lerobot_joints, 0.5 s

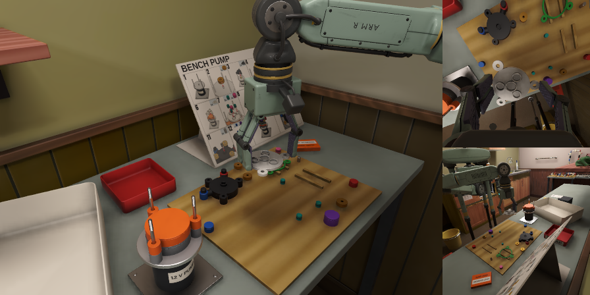R joints 47 106 -75 113 -69 98 -108, 641 89 947, 0 -1 -100, -5 -100 1, 87. Torso joints 609. Base. Camera 200 349 1237, 83 -31 -47, -36 -93 -2
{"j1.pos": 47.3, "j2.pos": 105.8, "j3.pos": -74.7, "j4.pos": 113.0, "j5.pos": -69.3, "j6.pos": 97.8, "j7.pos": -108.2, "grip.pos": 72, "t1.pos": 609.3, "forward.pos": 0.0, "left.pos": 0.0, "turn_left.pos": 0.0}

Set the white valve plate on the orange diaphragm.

{"j1.pos": 31.7, "j2.pos": 111.8, "j3.pos": -74.5, "j4.pos": 109.8, "j5.pos": -64.2, "j6.pos": 96.3, "j7.pos": -91.1, "grip.pos": 66, "t1.pos": 609.3, "forward.pos": 0.0, "left.pos": 0.0, "turn_left.pos": 0.0}
